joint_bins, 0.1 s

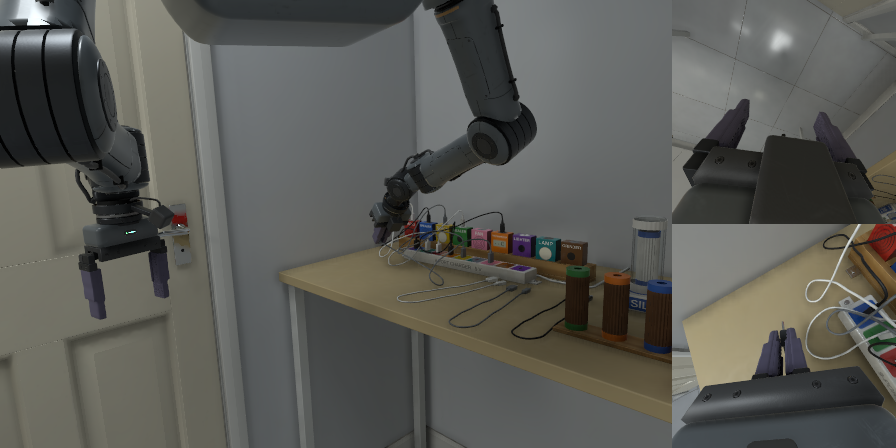R joints 1 29 -6 77 -21 -30 -141, 553 -398 87, 66 2 -76, -3 -100 -5, 11. L joints -48 5 -6 134 15 -85 23, 160 241 143, 0 0 -100, 50 -87 0, 94. Torso joints 669. Base. Camera -629 213 375, 91 -37 -18, -39 -92 -6

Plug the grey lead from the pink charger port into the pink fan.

128 124 141 139 115 108 147 0 128 129 128 129 128 127 129 255 127 128 128 128
